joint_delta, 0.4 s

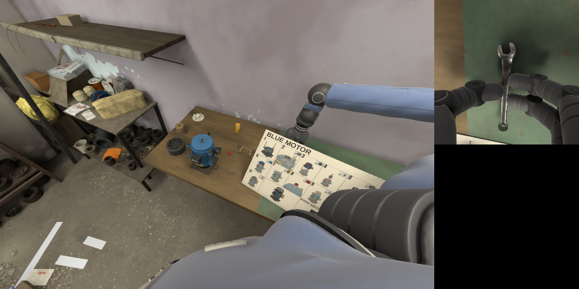R joints 115 87 -131 119 -75 -7 -106, 497 -605 26, 1 0 -100, -70 -72 0, 4, tips 0 -15 159, 15 12 161, -15 11 161. Torso joints 746. Base. Head -20 49. Camera 127 -36 709, 62 -22 -76, -34 -94 -1

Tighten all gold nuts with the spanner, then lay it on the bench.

R498501500499503500497496t500504497i500496498m500499499 B500500500 E500500
